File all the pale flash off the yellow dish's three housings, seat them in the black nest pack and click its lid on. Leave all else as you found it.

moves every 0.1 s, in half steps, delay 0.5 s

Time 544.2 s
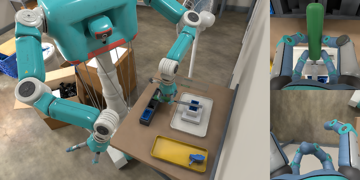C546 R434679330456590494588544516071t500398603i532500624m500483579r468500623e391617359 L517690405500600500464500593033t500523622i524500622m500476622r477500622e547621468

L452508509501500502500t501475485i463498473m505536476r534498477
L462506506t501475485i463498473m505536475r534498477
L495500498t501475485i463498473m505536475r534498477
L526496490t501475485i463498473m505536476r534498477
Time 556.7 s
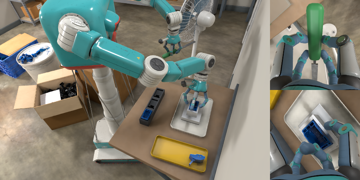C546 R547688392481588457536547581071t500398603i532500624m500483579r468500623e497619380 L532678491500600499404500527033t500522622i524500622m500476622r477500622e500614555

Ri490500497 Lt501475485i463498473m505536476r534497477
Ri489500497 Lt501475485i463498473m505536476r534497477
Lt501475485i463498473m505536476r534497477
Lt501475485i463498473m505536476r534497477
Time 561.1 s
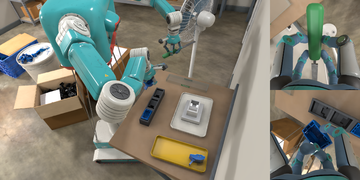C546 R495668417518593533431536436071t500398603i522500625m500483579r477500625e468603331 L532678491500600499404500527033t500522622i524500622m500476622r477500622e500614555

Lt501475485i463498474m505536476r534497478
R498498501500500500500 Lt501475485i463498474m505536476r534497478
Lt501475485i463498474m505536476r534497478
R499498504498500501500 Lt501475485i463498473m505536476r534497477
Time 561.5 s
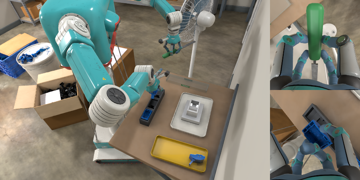C546 R500680414520589542459547421071t500398603i522500625m500483579r477500625e465604329 L532678491500600499404500527033t500522622i524500622m500476622r477500622e500614555

R506502517491500499500 Lt501475485i463497473m505536476r534497477
R514506531483502495500 Lt501475485i463497474m505536476r534497478
R520512548474502493500 Lt501475485i463497474m505536476r534497478
R522516554469502490500 Li463497473m505536476r534497477
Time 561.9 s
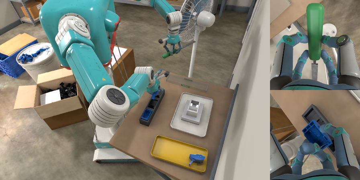C546 R500680414521588542462547421071t500398603i522500625m500483579r477500625e464604329 L532678491500600499404500527033t500522622i524500622m500476622r477500622e500614555

R518522544474502493500 Li463497473m505536476r534497477
R511524530483502494500 Li463497473m505536476r534497477
R502526512 Li463497473m505536476r534497477
R497526499 Li463497473m505536476r534497477
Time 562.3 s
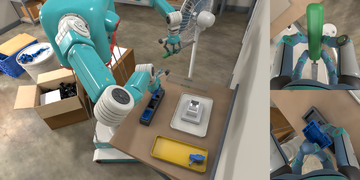C546 R502682418523591534462541417071t500398603i522500625m500483579r477500625e472611336 L532678491500600499404500527033t500522622i524500622m500476622r477500622e500614555

R495522493500500500500 Lt501475484i463497473m505536476r534497477
R494514496 Lt501475484i463497473m505536476r534497477
R493506498 Lt501475485i463497473m505536476r534497477
R490500502 Lt501475485i463497473m505536476r534497477
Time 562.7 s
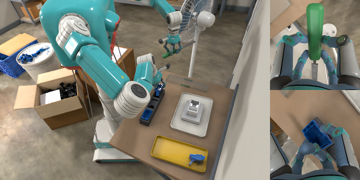C546 R506687426528594519463529412071t500398603i522500626m500483579r477500625e479618346 L532678491500600499404500527033t500522622i524500622m500476622r477500622e500614555

R492500501506500504500e501492496 Lt501475485i463497473m505536476r534497477
R495500498512500509500e498486488 Lt501475485i463497473m505536476r534497477
R500502494516500513500 Lt501475485i463497473m505536476r534497477
R501504491521498516500 Lt501475485i463497473m505536476r534497477
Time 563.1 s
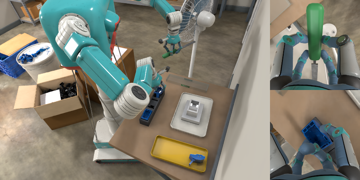C546 R505692425528594518463528412071t500398603i522500625m500483579r477500625e478622347 L532678491500600499404500527033t500522622i524500622m500476622r477500622e500614555

R503504490521498510500 Lt501475485i463497473m505536476r534497477
R501504491516500503500 Lt501475485i463497473m505536476r534497477
R499506492512500498500 Lt501475485i463497473m505536476r534497477
R500506494509500497500 Lt501475485i463497473m505536476r534497477
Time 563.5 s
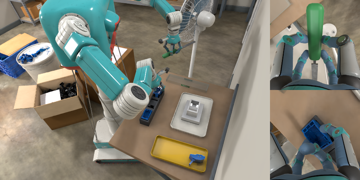C546 R504692425524594523462532413071t500398603i522500626m500483579r477500625e477619345 L532678491500600499404500527033t500522622i524500622m500476622r477500622e500615555

R499502496 Lt501475485i463497473m505536476r534497477
Lt501475485i463497473m505536476r534497477
Lt501475485i463497473m505536476r534497477
Lt501475485i463497473m505536476r534497477
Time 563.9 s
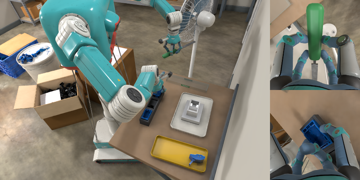C546 R505694424518592535460539417071t500398603i522500626m500483579r477500625e474618341 L532678491500600499404500527033t500522622i524500622m500476622r477500622e500615555

Lt501475485i463497473m505536476r534497477
Lt501475485i463497473m505536476r534497477
Rt500506506i497500499r503500499 Lt501475485i463497473m505536476r534497477
Rt500499500i511500500r489500500 Lt501475485i463497473m505536476r534497477
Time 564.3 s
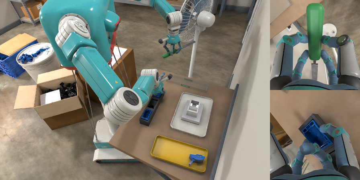C546 R505695423519590539461543419071t500398603i522500626m500483579r477500625e472618339 L532678491500600499404500527033t500522622i524500622m500476622r477500622e500615555

Ri510500500r491500500 Lt501475485i463497473m505536476r534497477
Rt500497497i510500499r491500499 Lt501475485i463497473m505536475r534497477
Ri509500499r491500499 Lt501475485i463497473m505536475r534497477
Ri509500499r491500499 Lt501475485i463497473m505536476r534497477
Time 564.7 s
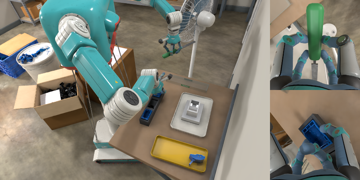C546 R505695423519590539461543419071t500398603i522500626m500483579r477500625e472618339 L532678491500600499404500527033t500522622i524500622m500476622r477500622e500615555

Rt500501501i507500499r494500499 Lt501475485i463497473m505536476r534497477
Ri504500499 Lt501475485i463497473m505536475r534497477
Ri502500499r499500499 Lt501475485i463497473m505536475r534497477
Rt500500499 Lt501475485i463497473m505536475r534497477
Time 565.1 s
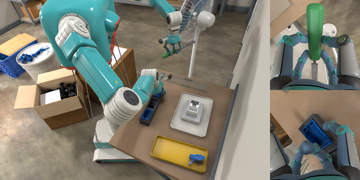C546 R505695423519590539461543419071t500398603i532500625m500483579r468500625e472618339 L532678491500600499404500527033t500522622i524500622m500476622r477500622e500615555

Lt501475486i463497474m505536476r534497477
Rt500499499 Lt501475486i463497474m505536476r534497477
Lt501475485i463497473m505536475r534497477
Lt501475485i463497473m505536475r534497477
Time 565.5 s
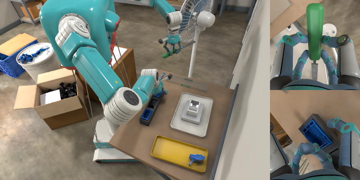C546 R505695423519590539461543419071t500399603i539500624m500483579r461500624e472618339 L532678491500600499404500527033t500522622i524500622m500476622r477500622e500615555

R499484496 Lt501475485i463497473m505536475r534497477
R497466492 Lt501475486i463497474m505536476r534497477
R504454469496496499500 Lt501475486i463497474m505536476r534497477
R517452441489492500500 Lt501475485i463497473m505536475r534497477
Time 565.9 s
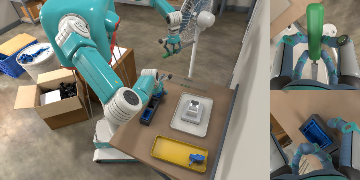C546 R505695423519590539461543419069t500401605i540500624m500483579r461500623e472618339 L532678491500600499404500527033t500522622i524500622m500476622r477500622e500615555

R529456417485488501500 Lt501475485i463497473m505536475r534497477
R535462404484486502500 Lt501475485i463497473m505536475r534497477
R539466396482486502500 Lt501475486i463497474m505536476r534497477
R539470392480486503500e486434480 Lt501475486i463497474m505536476r534497477
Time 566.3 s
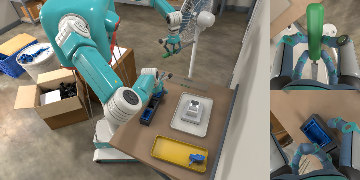C546 R505691422519590539461543419071t500398603i540500624m500483579r461500623e472613337 L532678491500600499404500527033t500522622i524500622m500476622r477500622e500615555

R541476391480486503500e489450487 Lt501475486i463497474m505536476r534497477
R543484391480484503500e493462492 Lt501475485i463497473m505536475r534497477
R543490391482484504500 Lt501475485i463497473m505536475r534497477
R541494391482484504500 Lt501475486i463497474m505536476r534497477
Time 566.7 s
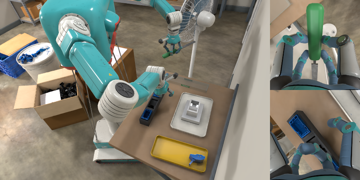C546 R511682403516594530468534411071t500398603i540500624m500483579r461500623e469598330 L532678491500600499404500527033t500522622i524500622m500476622r477500622e500615555

R541502391481484505500 Lt501475486i463497474m505536476r534497477
R541508391481484505500 Lt501475486i463497474m505536476r534497477
R540514394482484504500 Lt501475485i463497473m505536475r534497477
R540520394483484506500 Lt501475485i463497473m505536475r534497477
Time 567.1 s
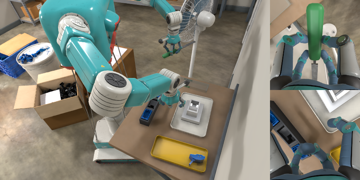C546 R519678382512598519476521405071t500398603i540500624m500483579r461500623e468590329 L532678491500600499404500527033t500522622i524500622m500476622r477500622e500614555

R536524401483484506500 Lt501475486i463497474m505536476r534497477
R533524411485486506500 Lt501475486i463497474m505536476r534497477
R527518428486490503500 Lt501475486i463497474m505536476r534497477
R517512449490492502500 Lt501475486i463497473m505537476r534497477
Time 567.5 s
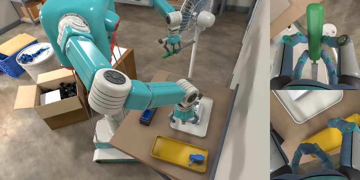C546 R530679355506600505488506401071t500398602i540500624m500483579r461500623e469590329 L532678491500600499404500527033t500522622i524500622m500476622r477500622e500614555

R509506471 Lt501475486i463497473m505537476r534497477
Lt501475486i463497474m505537476r534497477
Lt501475486i463497474m505537476r534497477
Lt501475486i463497473m505537475r534497477
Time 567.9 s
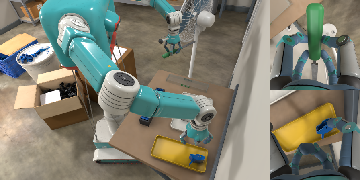C546 R537684337501600496498496400071t500398603i540500624m500483579r461500623e473594333 L532678491500600499404500527033t500522622i524500622m500476622r477500622e500614555

Lt501475486i463497473m505537475r534497477
R498508501498500501500 Lt501475486i463497473m505537475r534497477
R500520500 Lt501475486i463497473m505537475r534497477
R500532500 Lt501475486i463497473m505537475r534497477
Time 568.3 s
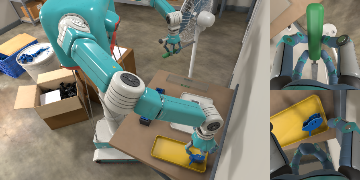C546 R540686330501600492501492400071t500398603i540500624m500483579r461500623e476597335 L532678491500600499404500527033t500522622i524500622m500476622r477500622e500614555

R499536498 Lt501475486i463497473m505537475r534497477
R498534501 Lt501475486i463497473m505537475r534497477
R498526501 Lt501475486i463497473m505537475r534497477
R497522499 Lt501475486i463497473m505537475r534497477
R497520499 Lt501475486i463497473m505537475r534497477
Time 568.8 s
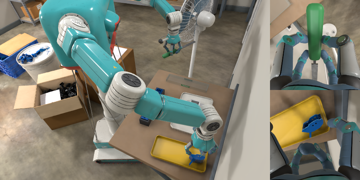C546 R540689330500600491501491400071t500398603i540500624m500483579r461500623e477600337 L532678491500600499404500527033t500522622i524500622m500476622r477500622e500614555

R498514501 Lt501475486i463497473m505537475r534497477
Lt501475486i463497473m505537475r534497477
Lt501475486i463497473m505537475r534497477
Lt501475486i463497473m505537475r534497477
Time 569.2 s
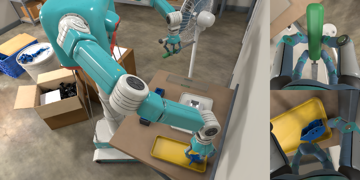C546 R540696330500600491501491400071t500398603i540500624m500483579r461500623e478604339 L532678491500600499404500527033t500522622i524500622m500476622r477500622e500614555

Ri497500500r503500500 Lt501475486i463497473m505537475r534497477
Ri490500501r510500501 Lt501475486i463497473m505537475r534497477
Ri490500501 Lt501475486i463497473m505537475r534497477
Ri490500500r510500500 Lt501475486i463497473m505537475r534497477
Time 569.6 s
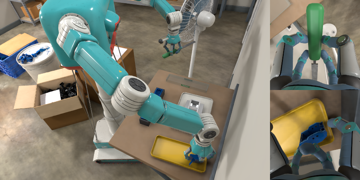C546 R540700330500600491501491400071t500398603i540500624m500483579r461500623e479607340 L532678491500600499404500527033t500522622i524500622m500476622r477500622e500614555

Ri488500499r511500499 Lt501475486i463497473m505537475r534497477
Ri488500499r512500499 Lt501475486i463497473m505537475r534497477
Ri488500498 Lt501475486i463497473m505537475r534497477
Rr513500498 Lt501475486i463497473m505537475r534497477
Lt501475486i463497473m505537475r534497477
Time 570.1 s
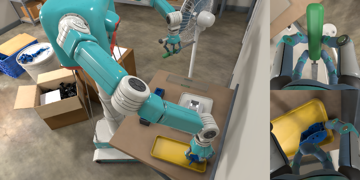C546 R540699330500600491501491400071t500398603i532500625m500483579r468500624e479607340 L532678491500600499404500527033t500522622i524500622m500476622r477500622e500614555

Lt501475486i463497473m505537475r534497477
Rr512500497 Lt501475486i463497473m505537475r534497477
Lt501475486i463497473m505537475r534497477
Lt501475486i463497473m505537475r534497477
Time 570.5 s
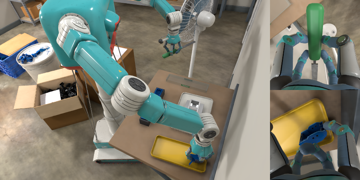C546 R540699330500600491501491400071t500398603i530500626m500483579r469500626e479606340 L532678491500600499404500527033t500522622i524500622m500476622r477500622e500614555

Lt501475486i463497473m504537475r534497477
R497486499 Lt501475486i463497473m504537475r534497477
R497468499 Lt501475486i463497473m504537475r534497477
R489452504503504497500 Lt501475486i463497473m504537475r534497477
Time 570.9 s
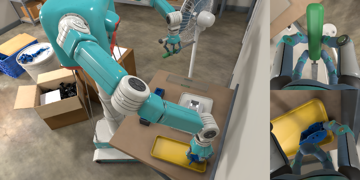C546 R540699330500600491501491400071t500398603i531500626m500483579r470500626e479606340 L532678491500600499404500527033t500522622i524500622m500476622r477500622e500614555

R474442510508510493500 Lt501475486i463497473m504537475r534497477
R444456521519518487500 Lt501475486i463497473m504537475r534497477
R414476534530528478500e401448434 Lt501475486i463497473m504537475r534497477
R394490541539534473500e393450439 Lt501475486i463497473m504537475r534497477
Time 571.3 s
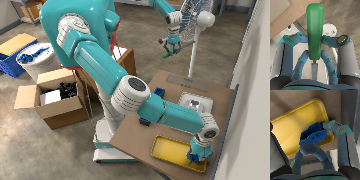C546 R540699330500600491501491400071t500398603i531500626m500483579r470500626e479606340 L532678491500600499404500527033t500522622i524500622m500476622r477500622e500614555

R387494546542536474500 Lt501475486i463497473m504537475r534497477
R389498547545536477500 Lt501475486i463497473m504537475r534497477
R393502546546534479500 Lt501475486i463497473m504537475r534497477
R409504538539528484500 Lt501475486i463497473m504537475r534497477
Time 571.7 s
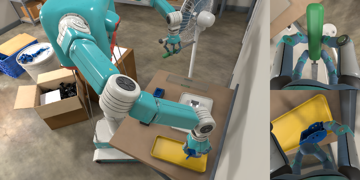C546 R532689333507600500491501400071t500398603i531500626m500483579r470500626e464594327 L532678491499600499404500527033t500522622i524500622m500476622r477500622e500614555

R435502526528518490500 Lt501475486i463497473m504537475r534497477
R450502520524514491500 Lt501475486i463497473m504537475r534497477
R454502521523512494500 Lt501475486i463497473m504537475r534497477
R452504520521512494500 Lt501475486i463497473m504537475r534497477
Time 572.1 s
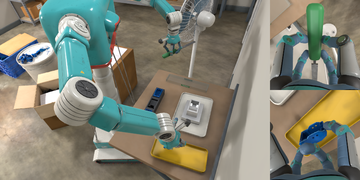C546 R512688342526594522471530409071t500398603i531500626m500483579r470500626e447587320 L532678491500600499404500527033t500522622i524500622m500476622r477500622e500615555

R448504521523512494500 Lt501476486i463497473m504537475r534497477
R446506522526514495500 Lt501476486i463497473m504537475r534497477
R444506521528514494500 Lt501476486i463497473m504537475r534497477
R442506521528514494500 Lt501476486i463497473m504537475r534497477
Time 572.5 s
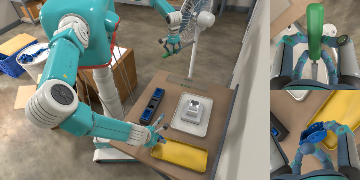C546 R496689349540583539460555426071t500398603i531500626m500483579r470500626e430587317 L532678491499600499404500527033t500522622i524500622m500476622r477500622e500615555

R424512530538516493500 Lt501476486i463497473m504537474r534497476
R409518536546518492500e396562536 Lt501476486i463497473m504537474r534497476
R412522532544516492500e413558541 Lt501476486i463497473m504537474r534497476
R431524527537512495500 Lt501476486i463497473m504537474r534497476
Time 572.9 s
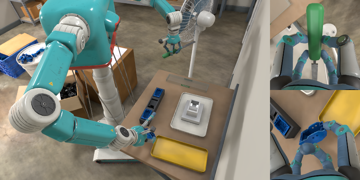C546 R485690354548573549456568441071t500398603i531500626m500483579r470500626e415594318 L532678491500600499404500527033t500523622i524500622m500476622r477500622e500615555

R459530517523508498500 Lt501476486i463497473m504537474r534497476
R484534508 Lt501476486i463497473m504537474r534497476
R499528503 Lt501476486i463497473m504537474r534497476
R500518500 Lt501476486i463497473m504537474r534497476
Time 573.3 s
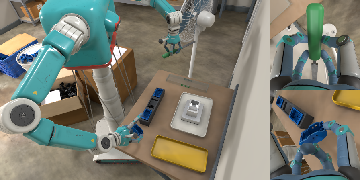C546 R471693360556557560454582465071t500398603i531500626m500483579r470500626e399603322 L532678491500600499404500527033t500523622i524500622m500476622r477500622e500615555

R499508498 Lt501476486i463497473m504537474r534497476
Lt501476486i463497473m504537474r534497476
Lt501476486i463497473m504537474r534497476
Lt501476486i463497473m504537474r534497476
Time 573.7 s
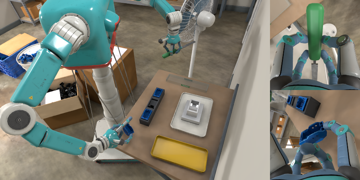C546 R461699364562545565455588483071t500398603i531500626m500483579r470500626e391613329 L532678491500600499404500527033t500523622i524500622m500476622r477500622e500614555

Rt500507507i505500500r495500500 Lt501476486i463497473m504537474r534497476
Rt500499500i514500500r486500500 Lt501476486i463497473m504537474r534497476
Ri514500500r486500500 Lt501476486i463497473m504537474r534497476
Ri513500499r487500499 Lt501476486i463497473m504537474r534497476
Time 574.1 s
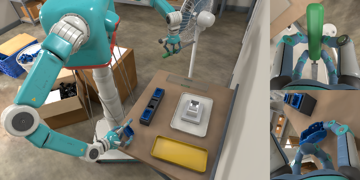C546 R461702364561545565455587483071t500398603i531500626m500483579r470500626e391615329 L532678491500600499404500527033t500523622i524500622m500476622r477500622e500614555

Rt500499499i504500498r495500498 Lt501476486i463497473m504537474r534497476
Ri500500498r500500498 Lt501476486i463497473m504537474r534497476
Rr502500498 Lt501476486i463497473m504537474r534497476
Ri499500499 Lt501476486i463497473m504537474r534497476
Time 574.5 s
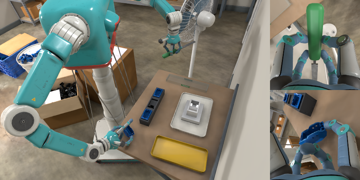C546 R461702364561545565455587483069t500400605i538500626m500483579r463500626e391615329 L532678491500600499404500527033t500523622i524500622m500476622r477500622e500614555

Rt500501500 Lt501476486i463497473m504537474r534497476
Lt501476486i463497473m504537474r534497476
Rt500500499 Lt501476486i463497473m504537474r534497476
Rt500495496 Lt501476486i463497473m504537474r534497476
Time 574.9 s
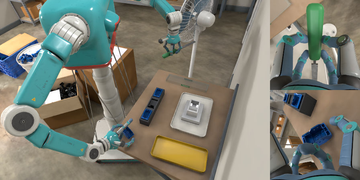C546 R461701364561545565455587483071t500398603i544500624m500483579r456500625e391615329 L532678491500600499404500527033t500523622i524500622m500476622r477500622e500614555

Rt500494495 Lt501476486i463497473m504537474r534497476
R498496501t500496496 Lt501476486i463497473m504537474r534497476
R491484493t500501500 Lt501476486i463497473m504537474r534497476
R484470485501502502500 Lt501476486i463497473m504537474r534497476
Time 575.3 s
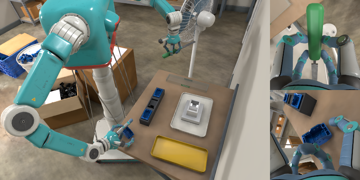C546 R461701364561545565455587482066t500404608i543500623m500483579r457500623e391615329 L532678491500600499404500527033t500523622i524500622m500476622r477500622e500614555

R483464483500508517500t500499499 Lt501476486i463497473m504537474r534497476
R487466488500518536500 Lt501476486i463497473m504537474r534497476
R499474496500528551500 Lt501476486i463497473m504537474r534497476
R507486506499534560500t500499499 Li463497473m504537474r534497476
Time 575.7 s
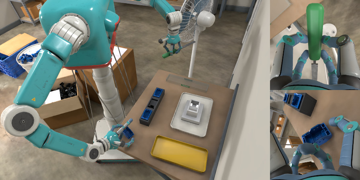C546 R461701364561545565455587483071t500398603i543500623m500483579r457500623e391615329 L532678491500600499404500527033t500523622i524500622m500476622r477500622e500614555

R509492512497538563500 Li463497473m504537474r534497476
R510492511495542562500 Li463497473m504537474r534497476
R510494509492546558500 Li463497473m504537474r534497476
R509494507488548555500 Li463497473m504537474r534497476
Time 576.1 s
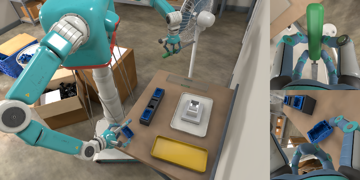C546 R458695361559553561443581486070t500399603i543500623m500483579r457500623e391604326 L532678491500600499404500527033t500523622i524500622m500476622r477500622e500614555

R508494505485552552500e563482492 Li463497473m504537474r534497476
R508492505482554549500e537510497 Li463497473m504537474r534497476
R503494509479556546500e523536498 Li463497473m504537474r534497476
R505494509477556541500 Li463497473m504537474r534497476
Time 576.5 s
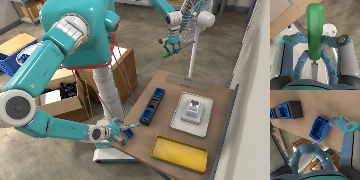C546 R460694362544578545412547505071t500398602i543500623m500483579r457500623e405589319 L532678491500600499404500527033t500523622i524500622m500476622r477500622e500614555

R507496508478548534500 Li463497473m504537474r534497476
R507496506482536526500 Li463497473m504537474r534497476
R503496503488520515500 Li463497473m504537474r534497476
R500496500494508507500 Li463497473m504537474r534497476
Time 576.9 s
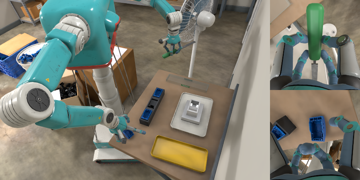C546 R462693363520596519410510542071t500398602i543500623m500483579r457500623e421588317 L532678491500600499404500527033t500523622i524500622m500476622r477500622e500614555

R497498499 Li463497473m504537474r534497476
Li463497473m504537474r534497476
Li463497473m504537474r534497476
Li463497473m504537474r534497476
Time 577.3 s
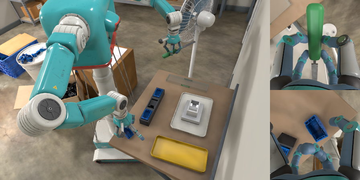C546 R463693365502600503425500567071t500398602i543500623m500483579r457500623e424597318 L532678491500600499404500527033t500523622i524500622m500476622r477500622e500615555

Li463497473m504537474r534497476
R499500498 Lt501476487i463497473m504537474r534497476
Lt501476487i463497473m504537474r535497476
Li463497473m504537474r535497476
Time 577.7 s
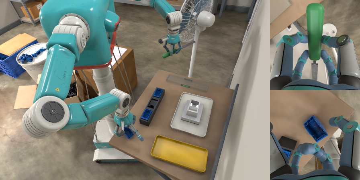C546 R463693365499600500428500569071t500398602i543500623m500483579r457500623e424599318 L532678491500600499404500527033t500523622i524500622m500476622r477500622e500615555

Li463497473m504537474r535497476
Li463497473m504537474r535497476
R500502500502502499500 Li463497473m504537474r535497476
R501514502502506499500 Li463497473m504537474r535497476
